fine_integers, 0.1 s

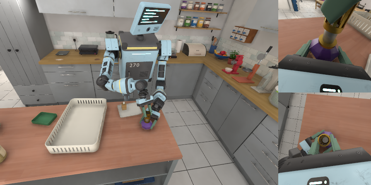R 607 -66 128, 48 15 -86, 30 -95 0, 34. L 611 -70 26, 64 -67 -37, -73 -69 0, 80. Base. Camera 1198 -322 744, -79 24 -57, 25 97 6
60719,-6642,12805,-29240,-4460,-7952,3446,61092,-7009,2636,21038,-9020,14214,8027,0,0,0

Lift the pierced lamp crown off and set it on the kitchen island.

61195,-7352,14606,-29280,-4335,-7962,2865,61094,-6989,2641,21055,-9001,14224,7010,16,2,0
